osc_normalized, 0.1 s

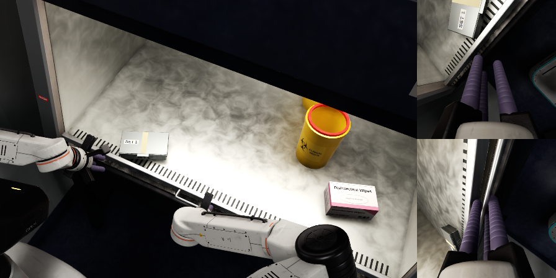R 563 -129 20, 62 0 -79, -39 -87 -31, 18. L 520 240 104, 53 -8 -85, -52 -81 -25, 26. Camera 2 -320 1219, 55 21 -81, 43 -90 6

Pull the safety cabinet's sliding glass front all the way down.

[0.000, 0.001, -0.009, 0.000, 0.000, 0.000, 0.85, 0.000, 0.000, 0.000, 0.000, 0.000, 0.000, 0.56]
